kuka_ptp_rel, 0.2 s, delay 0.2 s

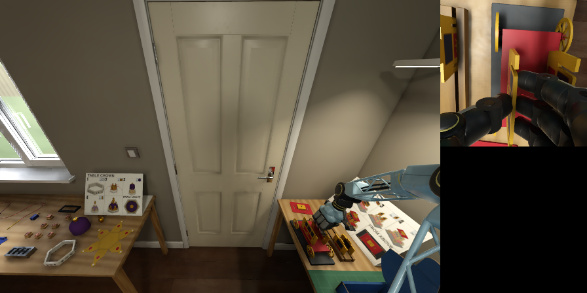R joints 40 42 26 103 -18 41 -113, 681 -206 142, -1 10 -99, -29 95 10, 0, tips 0 -12 175, 30 10 177, 0 9 177, -30 9 178. Torso joints 543. Base. Camera 29 226 940, 85 23 -47, 25 -97 0

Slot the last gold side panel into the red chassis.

PTP_REL {A1 -0.11, A2 0.11, A3 -0.01, A4 -0.31, A5 -0.04, A6 0.54, A7 -0.05}
